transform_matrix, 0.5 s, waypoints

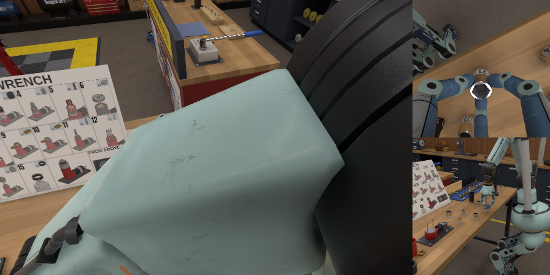R 138 349 39, 0 1 -100, 84 54 0, 20, tips 0 -18 145, 15 9 145, -16 9 145. Base. Camera 53 186 565, 62 -21 -75, -32 -95 0
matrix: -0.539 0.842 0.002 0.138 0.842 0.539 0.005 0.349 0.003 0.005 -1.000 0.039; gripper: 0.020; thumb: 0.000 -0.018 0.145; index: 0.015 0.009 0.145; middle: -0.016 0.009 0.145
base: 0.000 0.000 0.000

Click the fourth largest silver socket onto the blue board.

matrix: -0.700 0.715 0.002 0.171 0.715 0.699 0.012 0.294 0.007 0.010 -1.000 0.121; gripper: 0.005; thumb: 0.000 0.003 0.133; index: -0.011 -0.007 0.127; middle: 0.010 -0.006 0.127
